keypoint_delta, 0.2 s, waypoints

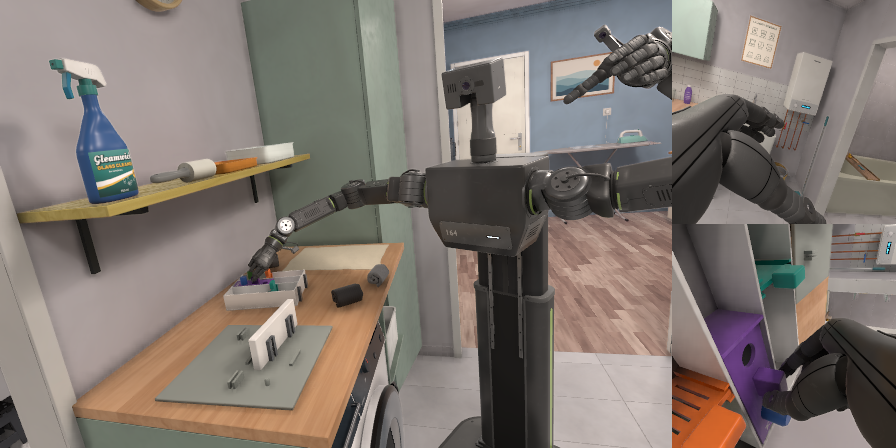R -338 449 1250, -67 73 11, -8 8 -99, 4, tips 13 28 105, 13 52 105, 5 37 58, -8 34 52, -18 33 47. L 346 -22 546, -91 40 -12, 2 34 94, 81, tips 13 10 103, 18 -89 104, 3 -89 105, -11 -90 102, -24 -88 86. Base. Camera 521, -3 23 97, 99 12 0

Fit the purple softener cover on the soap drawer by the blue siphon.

R497502508503506484504503493t501505499i500496499m500500500r500500500l500500500 L500500500500500500500500500 B500500500
